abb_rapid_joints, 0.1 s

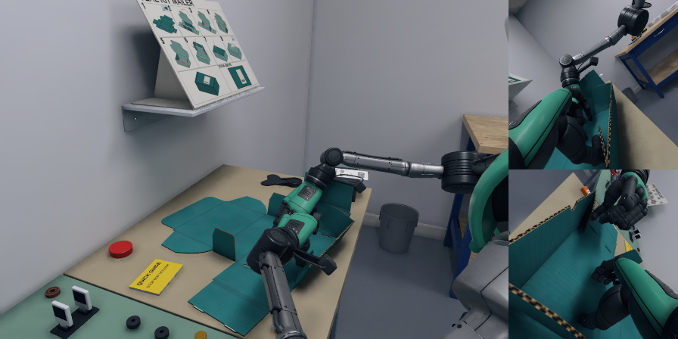R joints 52 28 -52 82 78 -66 -66, 535 -42 18, 25 4 -97, -10 99 2, 66, tips 13 7 124, 20 88 125, 4 89 125, -12 90 122, -28 92 108. L joints 29 48 -43 107 112 -40 -66, 437 37 62, 15 -56 -81, -19 79 -58, 28, tips 15 -17 106, 16 -77 107, 6 -43 74, -10 -40 66, -22 -39 59. Torso joints 291. Base. Camera 66 636 521, 63 -69 -37, -74 -68 1
T_ROB_R: MoveAbsJ [52.2,28.4,-52.0,82.2,78.2,-66.0,-66.0], vmax, fine, tool0;
T_ROB_R: g_MoveTo 66.1;
T_ROB_R: Set_thumb [12.9,7.1,124.5];
T_ROB_R: Set_index [19.5,87.7,124.9];
T_ROB_R: Set_middle [3.9,88.7,125.1];
T_ROB_R: Set_ring [-12.3,90.3,121.8];
T_ROB_R: Set_little [-27.7,91.7,108.2];
T_ROB_L: MoveAbsJ [29.1,48.5,-42.9,106.5,111.7,-39.6,-66.2], vmax, fine, tool0;
T_ROB_L: g_MoveTo 28.3;
T_ROB_L: Set_thumb [15.4,-17.1,106.5];
T_ROB_L: Set_index [16.3,-77.5,107.0];
T_ROB_L: Set_middle [6.1,-43.3,74.1];
T_ROB_L: Set_ring [-9.8,-40.2,65.9];
T_ROB_L: Set_little [-21.5,-39.1,59.5];
Set_torso [290.7];
Set_base [0.0,0.0,0.0];

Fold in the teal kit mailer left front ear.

T_ROB_R: MoveAbsJ [51.8,27.9,-52.4,80.3,78.3,-65.7,-67.4], vmax, fine, tool0;
T_ROB_R: g_MoveTo 68.0;
T_ROB_R: Set_thumb [14.8,5.5,124.8];
T_ROB_R: Set_index [20.8,88.6,125.5];
T_ROB_R: Set_middle [3.9,88.8,125.0];
T_ROB_R: Set_little [-27.7,92.1,107.9];
T_ROB_L: MoveAbsJ [33.0,51.9,-44.5,111.2,110.8,-38.4,-59.5], vmax, fine, tool0;
T_ROB_L: g_MoveTo 29.0;
T_ROB_L: Set_thumb [16.0,-15.8,106.9];
T_ROB_L: Set_index [16.3,-77.6,107.0];
T_ROB_L: Set_middle [6.2,-43.3,74.4];
T_ROB_L: Set_ring [-9.9,-40.2,66.0];
T_ROB_L: Set_little [-21.4,-39.1,59.6];
